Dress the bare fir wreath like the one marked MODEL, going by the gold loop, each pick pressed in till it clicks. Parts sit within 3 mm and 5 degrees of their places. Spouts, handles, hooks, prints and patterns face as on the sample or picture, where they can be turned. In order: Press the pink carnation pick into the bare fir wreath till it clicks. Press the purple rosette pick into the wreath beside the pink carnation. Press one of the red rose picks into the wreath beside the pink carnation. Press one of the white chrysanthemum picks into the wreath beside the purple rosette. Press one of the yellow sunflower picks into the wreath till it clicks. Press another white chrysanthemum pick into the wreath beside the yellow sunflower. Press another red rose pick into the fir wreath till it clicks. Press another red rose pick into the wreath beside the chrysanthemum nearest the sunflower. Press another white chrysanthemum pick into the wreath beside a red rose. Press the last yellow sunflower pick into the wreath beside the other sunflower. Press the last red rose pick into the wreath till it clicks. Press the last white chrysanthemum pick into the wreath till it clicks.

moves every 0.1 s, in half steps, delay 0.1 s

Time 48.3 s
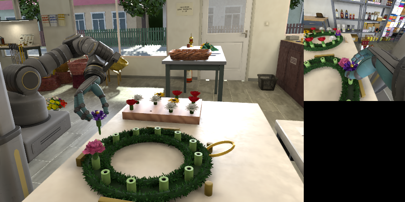C518 R461556393543577453427500432037t513514604i518563605m504563606e419519502

R501534503
hold
hold
hold
Rt500513498i500493499
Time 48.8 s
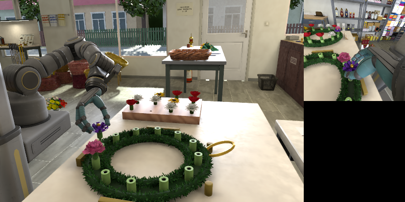C518 R461564393543577453426500432040t513512605i518564605m504564606e420521502

Rt500514498i500492499
R500500500
R500508500t501522496i499488498m500491498
R500522500t502527494i499484497m500489497
R499534502t502528494
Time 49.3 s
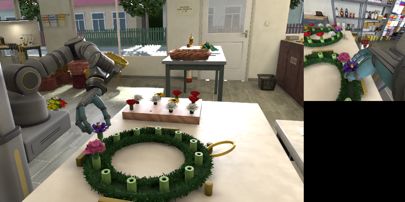C518 R461564393543577453427500432042t513511605i518564606m503565606e420521502

R499538502m500488497
R499532502i499484496
R499524502
R499520502t501532492i498482496
Rt500534490i498479494m500487496
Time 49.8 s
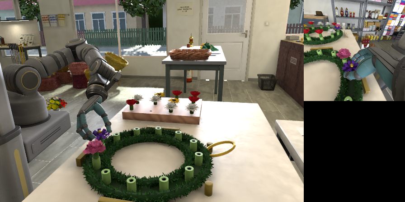C518 R461569393544577453427500432041t515510605i519564605m503564605e421523502

R501508503t500537488i498477493m500486496
R499492502
R499486502
R499486502
hold
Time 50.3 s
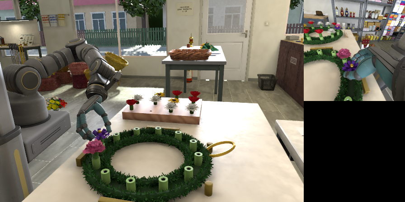C518 R461569393543577453427500432041t515511605i518564605m502564605e421523502

Rt502530492i499482495m502488497
Rt502528493i499484496m502489497
hold
Rt501521496i499488497m501492498
R502502501t500507500i500496500m500497500
R502506501t500499500i500501500m499500500
